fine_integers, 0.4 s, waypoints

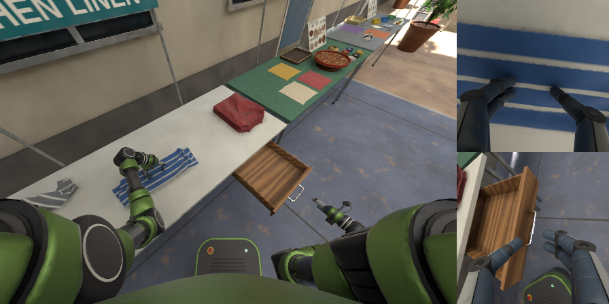R 339 -466 821, 68 8 -73, -43 -76 -48, 32, tips 0 -25 145, 12 23 147, -12 24 146. L 527 431 799, -2 3 -100, 62 -79 -4, 54, tips 0 36 145, 12 -35 147, -12 -35 146. Base. Head 0 55. Camera 103 -1 1621, 57 0 -82, 0 -100 0
33908,-46551,82080,-25085,8789,-9408,3153,0,-2516,14519,1152,2332,14670,-1151,2363,14646,52748,43075,79869,-29366,-10121,149,5423,0,3617,14526,1152,-3494,14658,-1151,-3537,14643,0,0,0,-1,9597

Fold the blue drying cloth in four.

33988,-46538,82080,-25098,8788,-9405,3191,0,-2488,14513,1151,2367,14679,-1151,2330,14663,52711,43085,79520,-29308,-10117,225,4369,0,3117,14526,1151,-2993,14658,-1152,-3037,14643,7,4,3,-7,9569
